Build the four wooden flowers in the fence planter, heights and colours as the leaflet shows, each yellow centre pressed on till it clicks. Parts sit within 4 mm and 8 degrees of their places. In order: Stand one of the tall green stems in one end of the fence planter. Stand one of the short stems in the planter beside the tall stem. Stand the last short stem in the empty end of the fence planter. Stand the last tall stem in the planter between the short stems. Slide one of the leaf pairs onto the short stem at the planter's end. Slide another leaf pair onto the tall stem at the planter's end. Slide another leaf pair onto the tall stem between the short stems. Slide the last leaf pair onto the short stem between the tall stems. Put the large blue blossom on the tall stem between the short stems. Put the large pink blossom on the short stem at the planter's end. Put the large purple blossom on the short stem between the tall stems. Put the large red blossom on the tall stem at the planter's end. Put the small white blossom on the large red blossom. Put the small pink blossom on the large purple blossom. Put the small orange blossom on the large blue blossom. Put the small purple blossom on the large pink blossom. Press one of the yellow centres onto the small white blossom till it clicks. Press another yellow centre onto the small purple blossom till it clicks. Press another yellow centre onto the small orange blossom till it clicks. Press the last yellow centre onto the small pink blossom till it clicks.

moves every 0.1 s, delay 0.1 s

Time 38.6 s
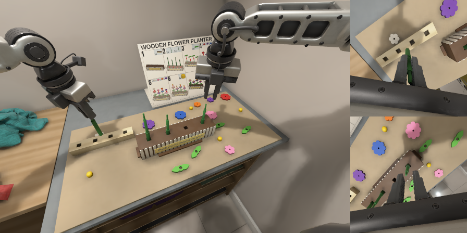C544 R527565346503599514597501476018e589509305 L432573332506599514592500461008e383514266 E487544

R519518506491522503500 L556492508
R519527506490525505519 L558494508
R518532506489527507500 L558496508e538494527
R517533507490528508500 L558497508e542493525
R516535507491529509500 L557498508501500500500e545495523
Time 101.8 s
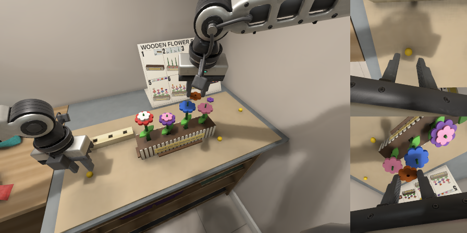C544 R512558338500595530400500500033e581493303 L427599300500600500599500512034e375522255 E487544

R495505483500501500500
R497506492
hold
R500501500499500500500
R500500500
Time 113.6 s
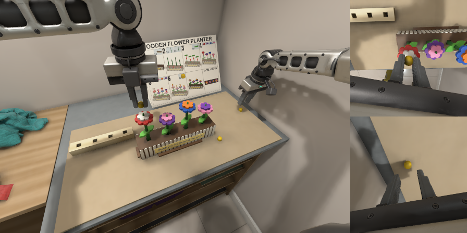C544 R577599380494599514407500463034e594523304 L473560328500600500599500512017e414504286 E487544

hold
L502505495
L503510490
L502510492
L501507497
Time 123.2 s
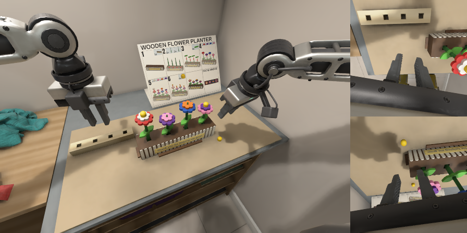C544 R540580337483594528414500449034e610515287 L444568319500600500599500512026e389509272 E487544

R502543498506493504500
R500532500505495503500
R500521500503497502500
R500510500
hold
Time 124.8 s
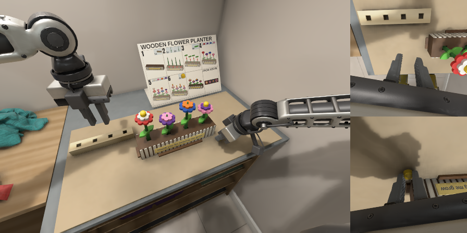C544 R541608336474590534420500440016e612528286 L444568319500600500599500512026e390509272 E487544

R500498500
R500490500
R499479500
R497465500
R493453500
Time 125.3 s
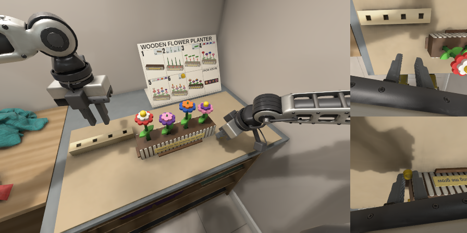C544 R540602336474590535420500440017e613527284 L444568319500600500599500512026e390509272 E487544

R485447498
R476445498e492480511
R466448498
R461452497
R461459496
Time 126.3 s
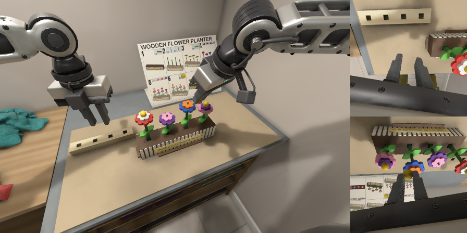C544 R513559334474590534420500440017e598508298 L444568319500600500599500512026e390509272 E487544

hold
hold
R492503506
R485506512
R483507513e483495512
R485506511
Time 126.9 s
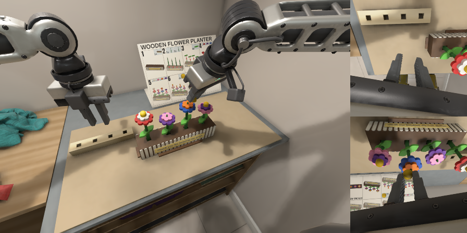C544 R509560337474590534420500440017e594508301 L444568319500600500599500512026e390509271 E487544

R491505506
R497505502
R501506500
R501507500
R500505500
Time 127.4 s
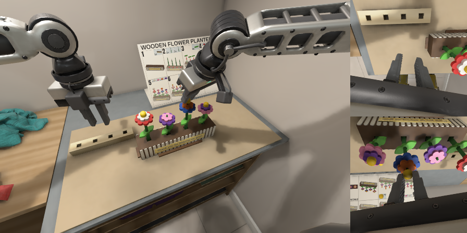C544 R506564340474590535420500440017e590507304 L444568319500600500599500512026e390509272 E487544

hold
hold
hold
hold
R500504500
R500507500
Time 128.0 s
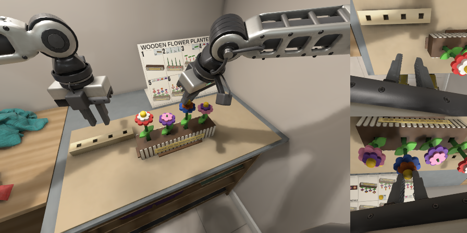C544 R506565340474590535420500440017e590508304 L444568319500600500599500512026e390509272 E487544

R500508500
R501510500
hold
hold
R502505500
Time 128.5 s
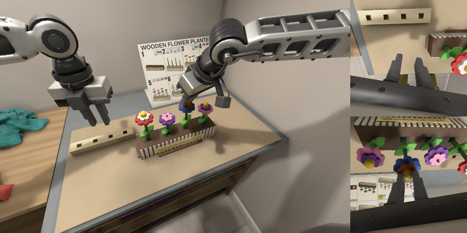C544 R506566340473589536420500440017e590509305 L444568319500600500599500512026e390509272 E487544

R502500500
R501496500
R500494501
R500495500
hold
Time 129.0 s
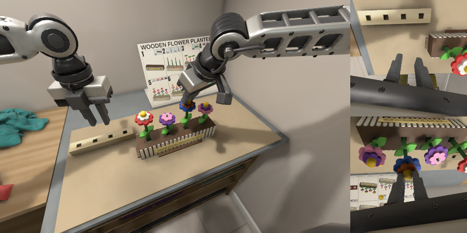C544 R506564340474590534420500440017e590508304 L444568319500600500599500512026e390509272 E487544

R500499500
hold
R500500500
R500503500
R500506500
R500505500
R500502500500500500510
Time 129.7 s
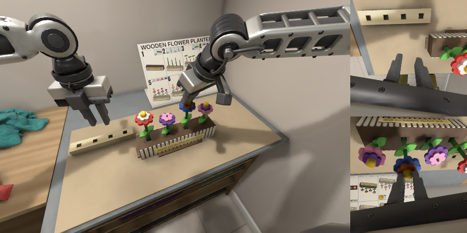C544 R506565340474590534420500440017e590509304 L444568319500600500599500512026e390509272 E487544

R500500500501500500509
R500499500
R500491502500500500500
R501485505499500499500
R504489515498500498500
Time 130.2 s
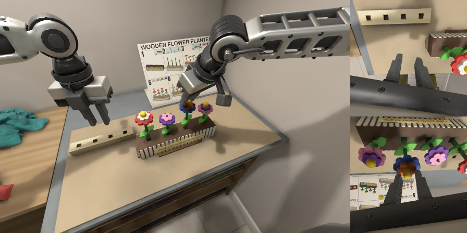C544 R506564340474590535420500440026e590508304 L444568319500600500599500512026e390509272 E487544

R506499527497500498508
R509514538495500497500e489505508
R511526545494500496500
R511534547493500495500
R511539546493500494500
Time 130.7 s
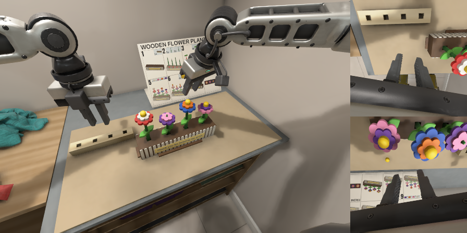C544 R510566356478594528420499440034e586510308 L444568319500600500599500512026e390509272 E487544

R511543544493500494500
R510544540494500494500
R508543533495500495500
R506539526496500496500
R504531516497500498500
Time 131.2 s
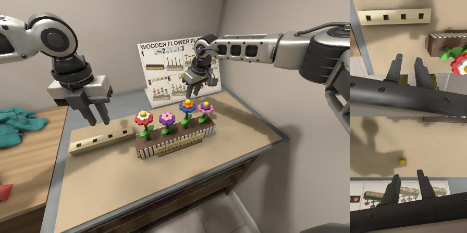C544 R515589378489598515420500440034e568522317 L444568319500600500599500512026e390509271 E487544

R502521508499500499500
R500511503
hold
hold
hold
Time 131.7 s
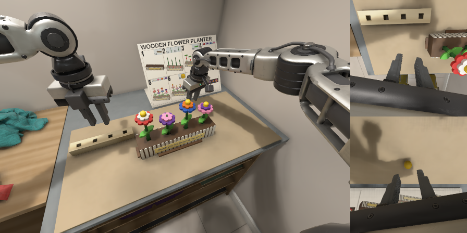C544 R516599383491599512420500440034e561529318 L444568319500600500599500512026e390509272 E487544

R500511500
R500521500
R500524500
R500520500
R500511500
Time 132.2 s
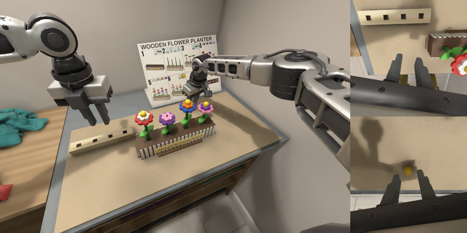C544 R517606383491599512420500440034e560533318 L444568319500600500599500512026e390509271 E487544

R500503500500500499466
R500500500
hold
hold
R500498500
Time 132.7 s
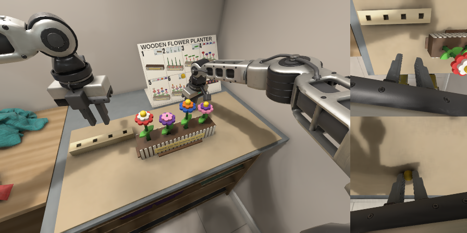C544 R517609383491599512420500440017e559534318 L444568319500600500599500512026e390509272 E487544

R500491500
R500481499
R498469495
R496460490
R493454483e516470496
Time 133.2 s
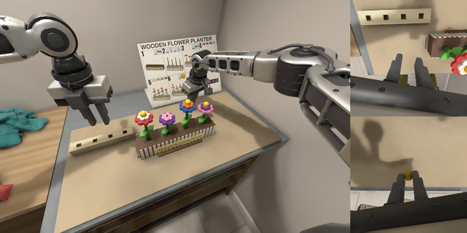C544 R516599382491599512420501440017e562530318 L444568319500600500599500512026e390509272 E487544

R490452475e515467495
R488454469
R486458464
R484461460
R483465457
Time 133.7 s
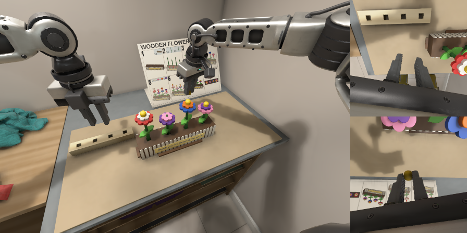C544 R510574366491599513420501440017e570514315 L444568319500600500599500512026e390509272 E487544

R482469454
R481474452
R480481450
R480490451e496485496
R483503459
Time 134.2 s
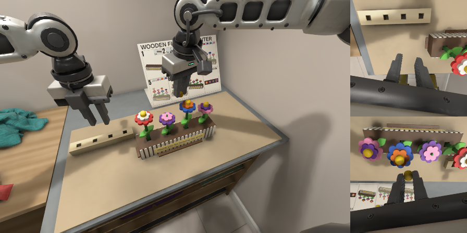C544 R499560340492599513420501440017e573503311 L444568319500600500599500512026e390509272 E487544

R487514469
R492518482
R497516493
R499510498
hold
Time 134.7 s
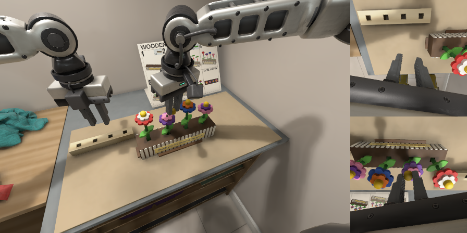C544 R495567329492599512420500440017e570502312 L444568319500600500599500512026e390509272 E487544

hold
hold
R495503504
R490505508500500501500
R489506509
R491505508
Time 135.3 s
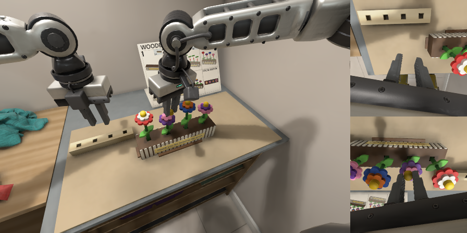C544 R492568330491599512420500440017e568504313 L444568319500600500599500512026e390509272 E487544

R494505505
R498506502
R500507500
R500507500
hold
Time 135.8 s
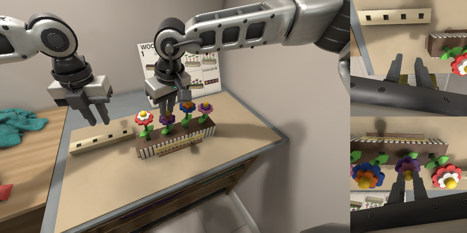C544 R490571333491599512420500440017e565505314 L444568319500600500599500512026e390509272 E487544

hold
R500500500
hold
R500501500
R500504500
R500507500
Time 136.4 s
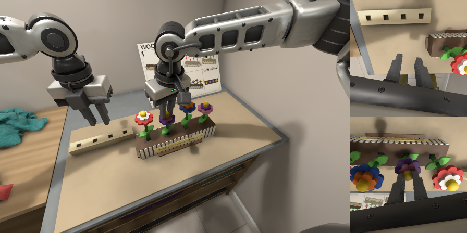C544 R490573333491599512420500440017e565506314 L444568319500600500599500512026e390509272 E487544

R500509500
R501511500
R501511500
R501510500
R501505500
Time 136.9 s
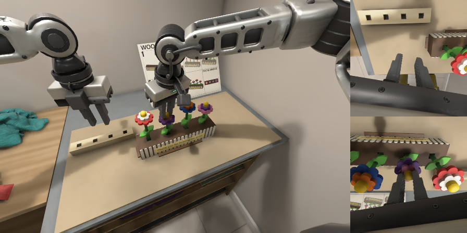C544 R489573333490599513420500440017e565507315 L444568319500600500599500512026e389509272 E487544

R502501499
R501497500
R500494500
R500495500
hold
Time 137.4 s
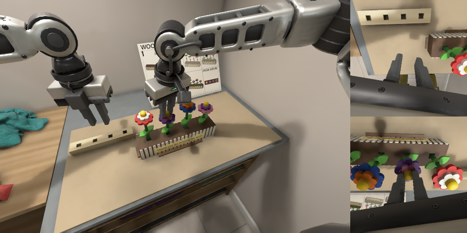C544 R490572333491599512420500440017e565506314 L444568319500600500599500512026e390509272 E487544

hold
R500503500
R500505500
R500504500
R500502500500500500510
hold
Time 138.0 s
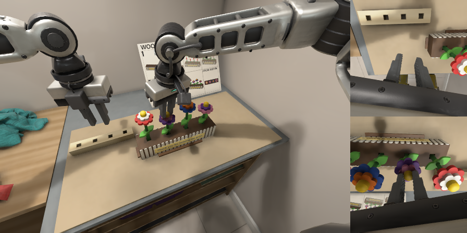C544 R490573333490599512420500440017e565506315 L444568319500600500599500512026e390509272 E487544

R501499500
R502491500
R505482501
R515474504e514487492
R526470506
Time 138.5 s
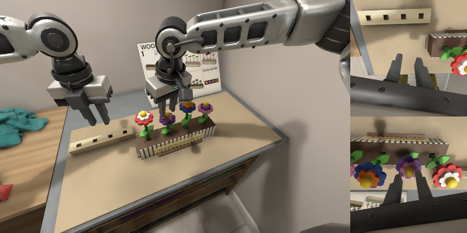C544 R491569333491599512420500440027e566505314 L444568319500600500599500512026e390509272 E487544

R531469506
R530472506
R522480505
R514487504
R507494502
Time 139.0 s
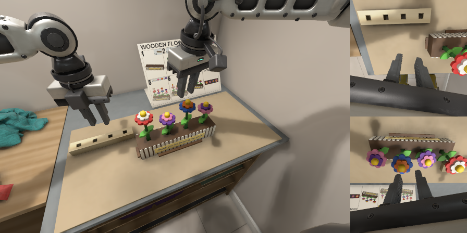C544 R505554336490599512420499440027e579500308 L444568319500600500599500512026e389509272 E487544

hold
hold
R500500500
hold
hold
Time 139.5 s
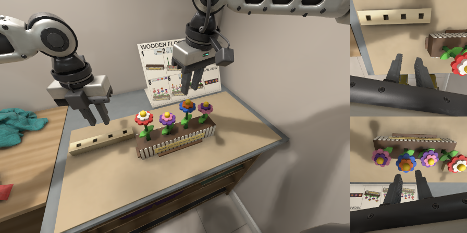C544 R507553336490599512420500440027e581500307 L444568319500600500599500512026e390509272 E487544

hold
hold
hold
hold
hold
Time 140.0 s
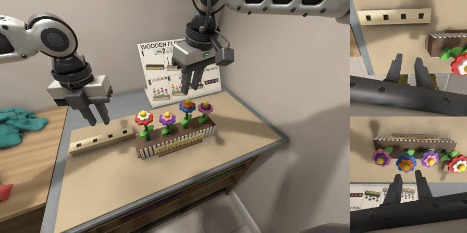C544 R507553336490599512420500440027e581500307 L444568319500600500599500512026e390509272 E487544

done
